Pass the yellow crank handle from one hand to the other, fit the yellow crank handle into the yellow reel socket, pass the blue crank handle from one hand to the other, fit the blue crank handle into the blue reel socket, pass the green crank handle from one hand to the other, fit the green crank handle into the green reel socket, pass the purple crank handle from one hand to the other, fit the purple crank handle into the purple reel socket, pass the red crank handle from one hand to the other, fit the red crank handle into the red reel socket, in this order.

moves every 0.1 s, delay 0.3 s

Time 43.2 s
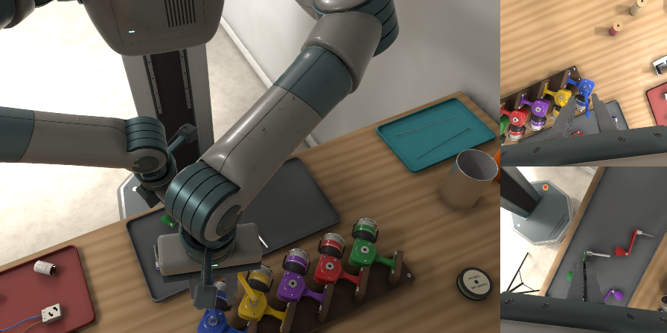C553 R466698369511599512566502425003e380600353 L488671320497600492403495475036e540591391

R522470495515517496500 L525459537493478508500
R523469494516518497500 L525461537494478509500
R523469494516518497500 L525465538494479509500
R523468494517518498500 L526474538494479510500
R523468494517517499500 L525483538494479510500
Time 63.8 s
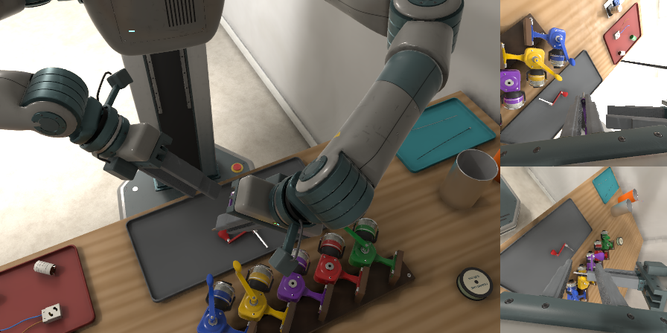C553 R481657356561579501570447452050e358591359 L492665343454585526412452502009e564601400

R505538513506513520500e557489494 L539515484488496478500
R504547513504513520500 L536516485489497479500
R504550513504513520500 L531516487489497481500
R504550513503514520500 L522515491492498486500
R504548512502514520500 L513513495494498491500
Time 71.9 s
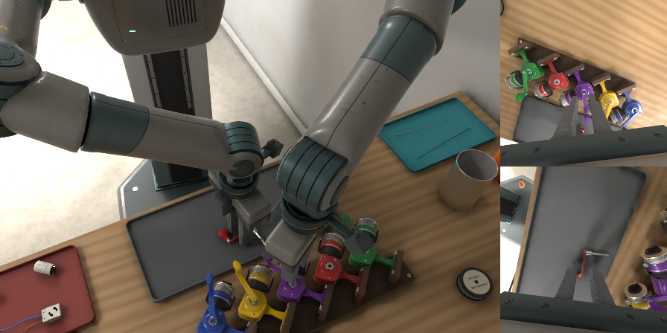C553 R494705362500600500558500419024e418599356 L518678331500600500443500418024e560587402

R499499501500500500476 L499499501500500500512
hold
hold
hold
hold
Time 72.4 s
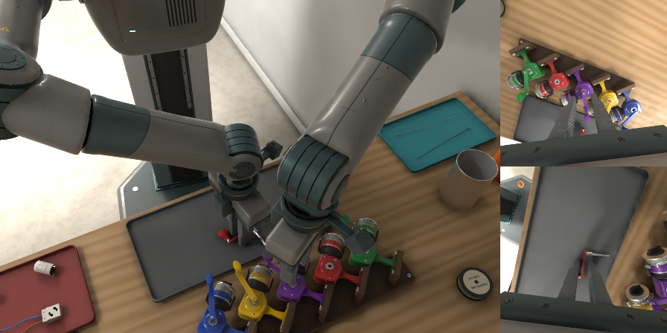C553 R494706362500600500558500419003e418599356 L518678331500600500443500418036e560587402

hold
R499493501
R499487501
R499480501
R499478501
R499482501
hold
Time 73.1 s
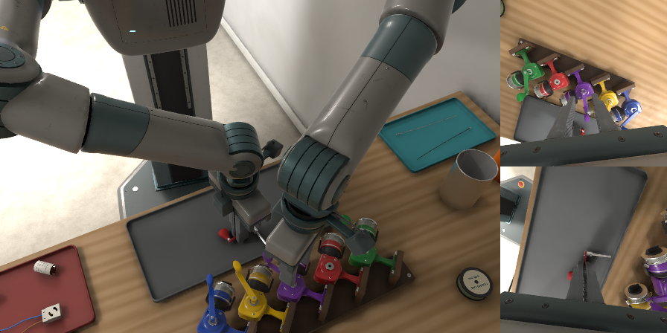C553 R494704362500600500558500419003e418597356 L518678331500600500443500418036e560587402

hold
hold
hold
hold
hold
R499498501500501500500
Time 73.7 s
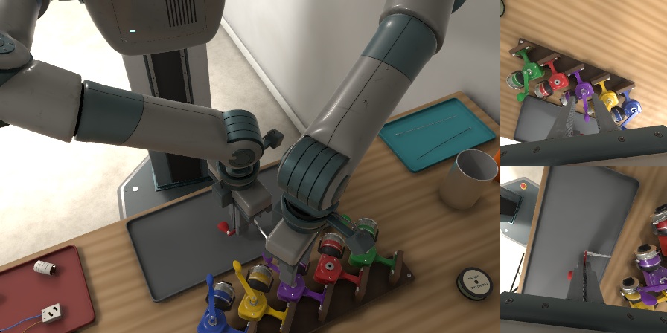C553 R494698362500600500558500419003e417595357 L518678331500600500443500418036e560587402

R499496501502503499500 L500498502
R500492501505505498500e493502498 L502495504499500500500
R500485500509509496500 L507486511496499502500
R500478501513513495500 L514476520494498503500
R500473501515515495500 L520464530492497504500e540475541
R500471501516516495500 L523455536491497505500e544472550
R500470501516516496500 L518449539490496506500
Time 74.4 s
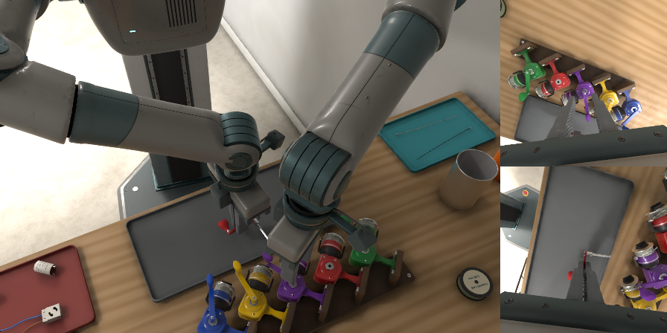C553 R495695362503600507552504415003e413595356 L519676333499600498443497418036e565584406

R500468500517516497500 L511446540490496506500
R500467500518516497500 L501446539490496506500
R500466500518515498500 L494450537490497507500
R499466500519515499500 L489460536490497507500
R499467500519515499500 L488472535490497507500
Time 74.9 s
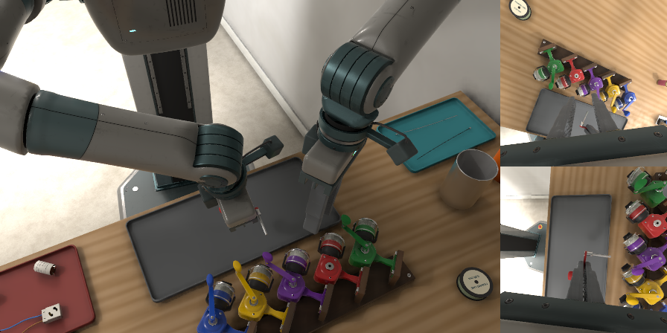C553 R495683362513595528531523408003e403597354 L527656348492598482448481417036e583572430

R500470500519515500500 L488484534490496507500e520499537
R500473499519515501500 L489494532490496507500e519504534
R500480499520514502500 L489501525491497506500
R499487499520513502500 L491504517493498505500
R499492499521512502500 L492507508
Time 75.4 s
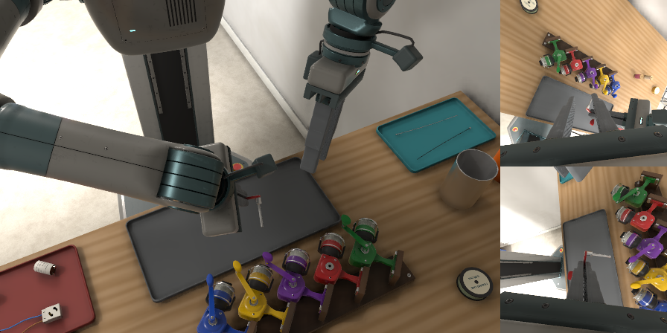C553 R495669361523584550511548413003e399601352 L523642363483593466456462419036e593569449

R499495498521512503500 L494509501
R499495499521511504500e503522499 L495510498500500501500
R499495499521511504500e504520499 L495510496
R499495500521510505500 L494510496
R499495500519509505500 L491510495
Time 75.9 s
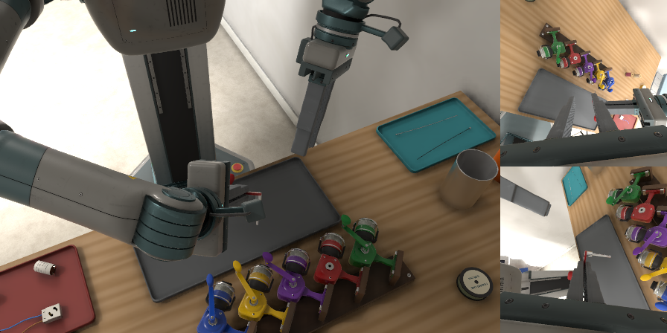C553 R496664360531567568493573432003e398610351 L520645368480589458460454421036e596572453

R499496500515506504500 L484510493
R499498500510504502500 L476510490e483494472
L468510488e478492467
R498499501 L466509488e476492465
L469509490e478496469
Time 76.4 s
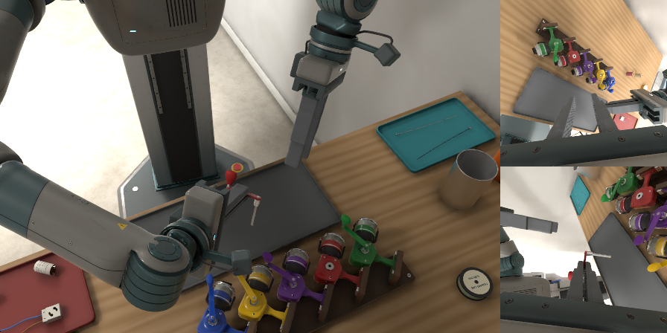C553 R496663360537549579479587456003e399617351 L516650365479588458460453421036e593572446

L475508492
L484506495
hold
L497501500
hold
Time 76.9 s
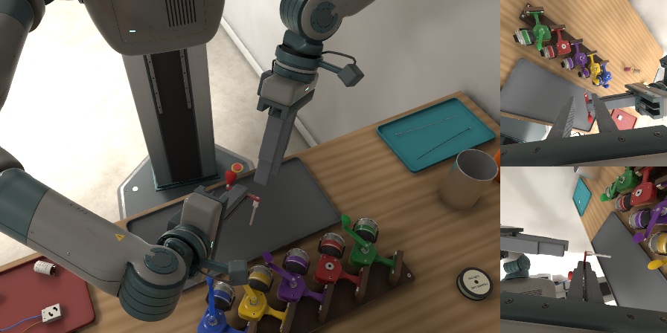C553 R496663360538546580479589459003e399617351 L504655360479589458460454421036e584570434

hold
hold
R499499501 L498502499500499500486
L498506497500498501500
L497513494501498501500
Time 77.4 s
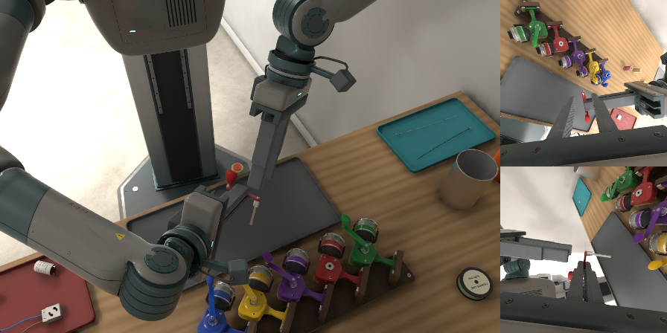C553 R496663360538547580479589459003e399617351 L503655360479588458460453421036e584570434

L496518491501498501500
L495519491
L495518492
L496512495
L497507498
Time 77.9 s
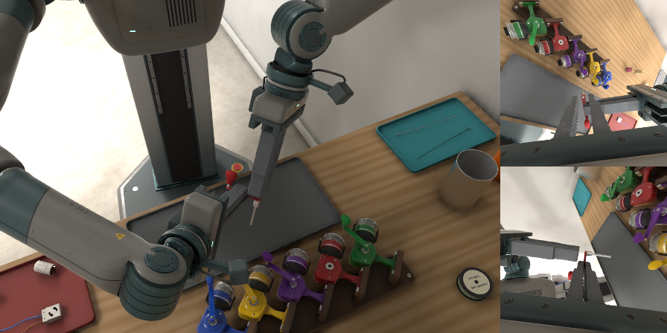C553 R496663359538547580479589459003e399617351 L502662356479589459463454419022e583573429

hold
hold
hold
L499499501500499500478
Le498499498
